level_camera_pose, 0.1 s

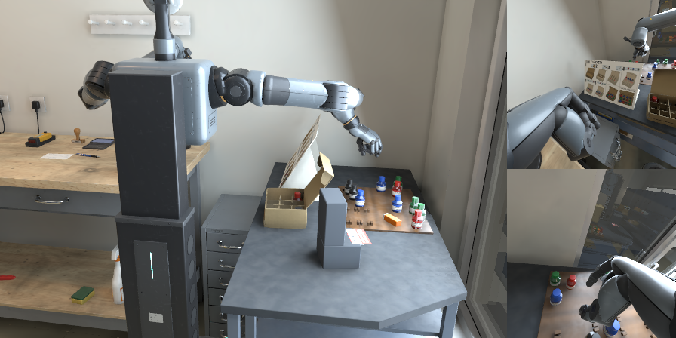R 455 537 1733, 18 95 25, 80 1 -60, 20, tips 16 21 123, 26 72 125, 6 43 75, -13 41 66. L -189 327 1802, 14 95 -29, -74 -9 -67, 0, tips 24 -44 80, 23 -47 124, 6 -44 75, -13 -40 67. Base. Camera 723, 0 33 94, 100 0 0
R614634683518595525580501440020t500500500i500500500m500500500r500500500 L453582701514595471426491433000t500500500i500500500m500500500r500500500 B500500500

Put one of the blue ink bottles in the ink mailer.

R624646691514594530583505444021r500500499
